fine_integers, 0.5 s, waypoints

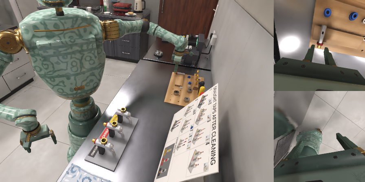R 327 -249 822, 0 0 -100, 0 -100 0, 110. L 143 705 958, 0 0 -100, 72 -69 0, 32. Base. Camera 959 -31 1561, -71 35 -61, 43 90 2
32705,-24940,82237,31412,-11,-23,11000,14261,70471,95788,-28859,-12322,-29,3207,0,0,0

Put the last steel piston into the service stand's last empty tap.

32713,-24935,82233,31413,-11,-20,11000,13994,70289,93106,-28855,-12323,-32,3207,7,20,-6
